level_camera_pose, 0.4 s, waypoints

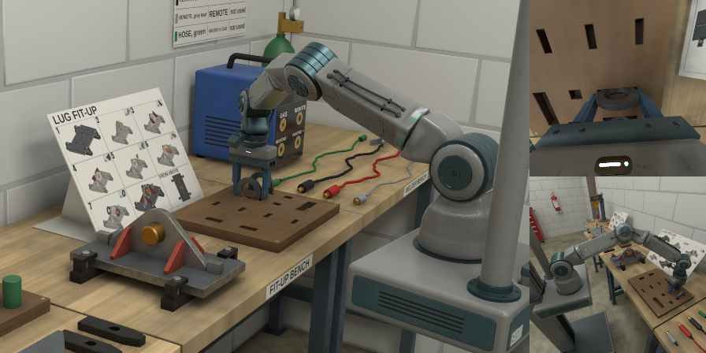R 8 666 2101, 0 100 0, -89 0 46, 69. Base. Camera 1524, 2 29 96, 100 -6 0
R502666775500600500411500546069 B500500500

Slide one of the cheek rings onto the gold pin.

R502664775500600500411500546059
